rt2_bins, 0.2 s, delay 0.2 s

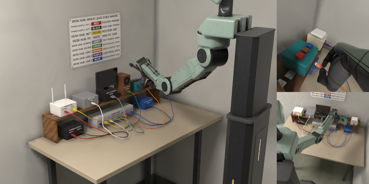R 758 -419 952, 29 -3 -96, -8 -100 0, 0, tips 23 43 129, 25 66 130, 8 55 74, -14 53 66. Base. Camera -680 1600 1760, 56 -76 -32, -80 -59 0

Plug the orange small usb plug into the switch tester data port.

0 105 131 124 128 128 132 255 128 129 127 128 127 127 128 128 129 128 128 128 128 128 128
